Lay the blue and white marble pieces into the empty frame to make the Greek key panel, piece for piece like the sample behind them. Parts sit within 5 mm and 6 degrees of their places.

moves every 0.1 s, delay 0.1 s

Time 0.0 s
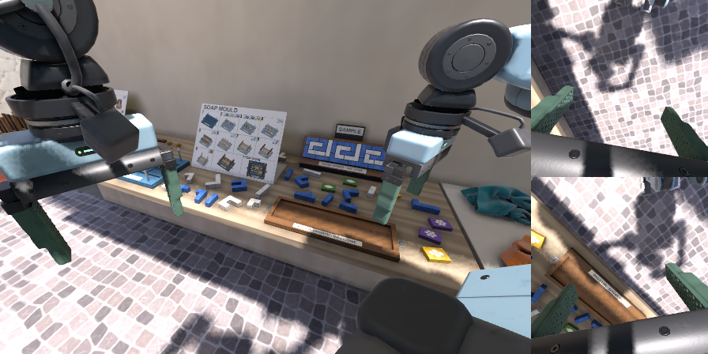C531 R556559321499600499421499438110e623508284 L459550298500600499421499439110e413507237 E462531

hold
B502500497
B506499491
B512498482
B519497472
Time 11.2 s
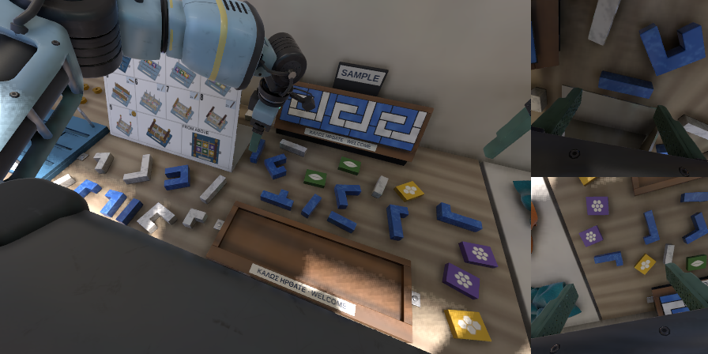C553 R596560299500600500407500536110e629528232 L496603360475597508469500405090e444523324 E521553

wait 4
L501500500
hold
L501500499
hold
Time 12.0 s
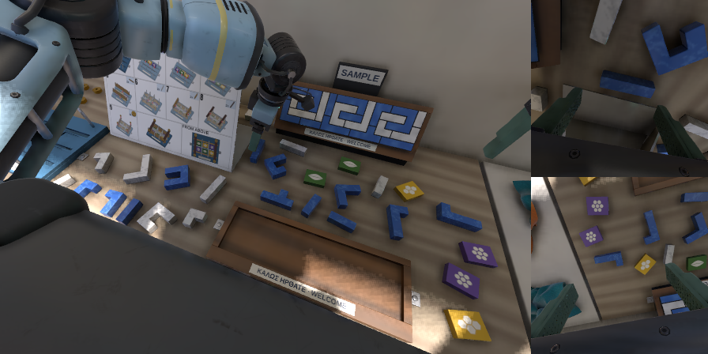C553 R596561299500600500407500536110e629528232 L496603360475597508469500405090e444523325 E521553

hold
hold
L499506499
L499512497500501499500
L498517496
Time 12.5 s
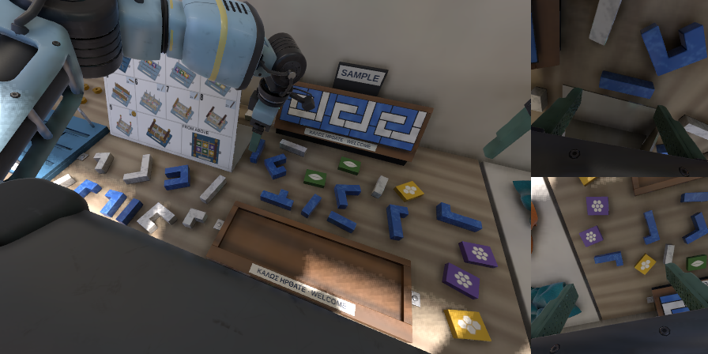C553 R596561299500600500407500536110e629528232 L496603360475597508469500405090e444524325 E521553

L498518496501501500500
L499517498
L500514499500500500479
hold
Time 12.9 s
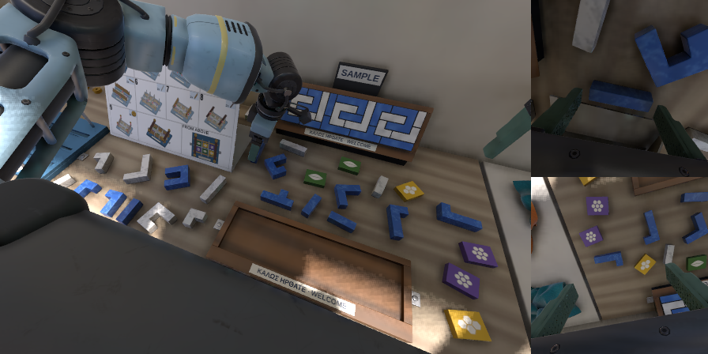C553 R596561299500600500407500536110e629528232 L495611358476597509467500406090e443527325 E521553

L500503500
hold
hold
Le496506501
Le493515503
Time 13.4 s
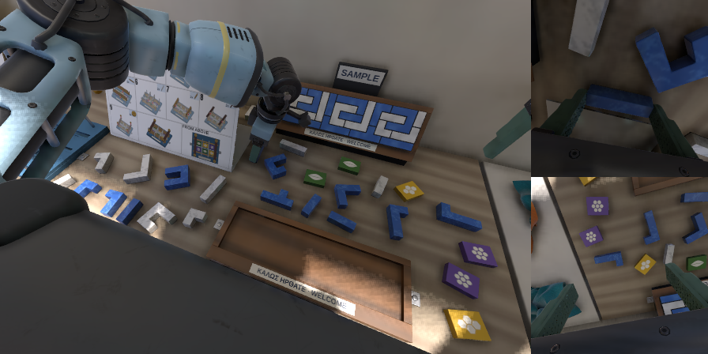C553 R596561299500600500407500536110e629528232 L496612358476597509467500405078e444528326 E521553

Le491518503
Le492520503
Le491520502
Le491521501
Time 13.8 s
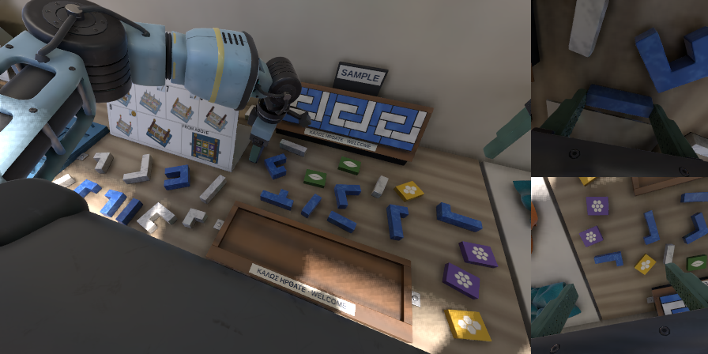C553 R596560299500600500407500536110e629528232 L496612358476597509467500406078e440534327 E521553

L499499500e494517501
L499492500e495506500
L500482499e498492500
L503474495500498499500e501482500
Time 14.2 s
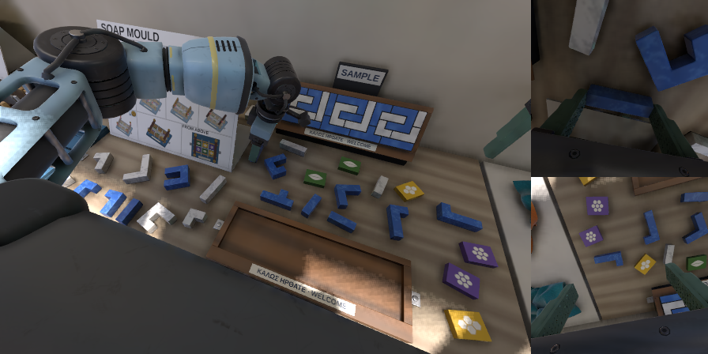C553 R596561299500600500407500536110e629528232 L495611358476597509467500405078e438541327 E521553

L508473487500494499500
L516477474500490499500
L523485461500486498500
L527492453500482497500
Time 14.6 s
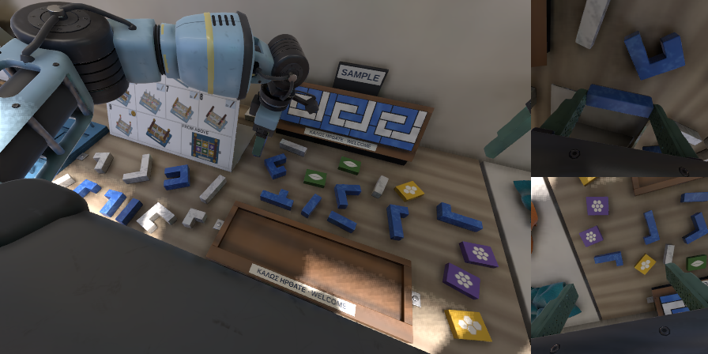C553 R596560299500600500407500536110e629528232 L499600352477597507475501403078e438534327 E521553

L529496450500479497500
L531499449499477497500
L531500448499475497500
L530500449499473498500
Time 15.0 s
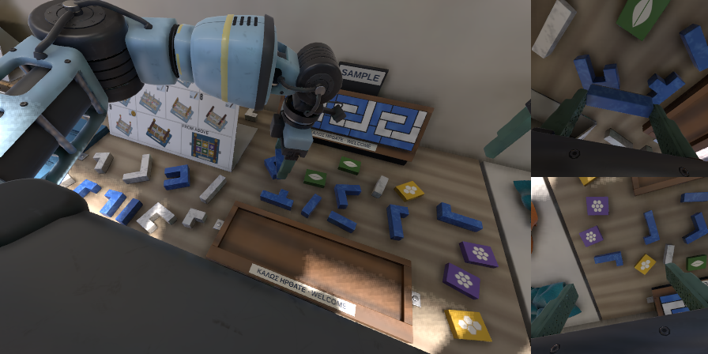C553 R596560299500600500407500536110e629528232 L511598330480598500505502400078e446533326 E521553

L530500449499472499500e527499495
L531500448499472499500e528499494
L530500449499472499500e529504493
L530501449498472500500e530508492
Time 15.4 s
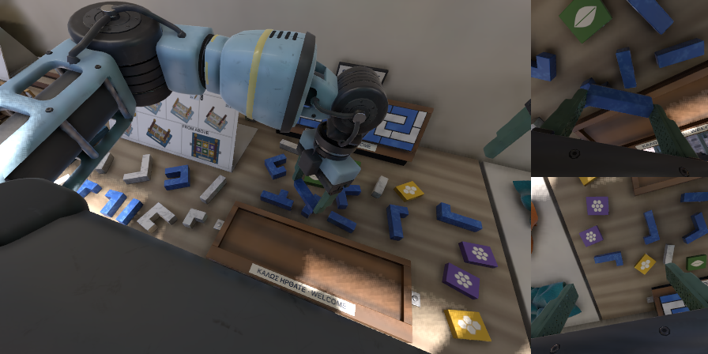C553 R596560299500600500407500536110e629528232 L524598308483598492545500410078e457534324 E521553

L531499448497473500500
L530500449497475501500
L530500449498476501500
L529502450498478502500
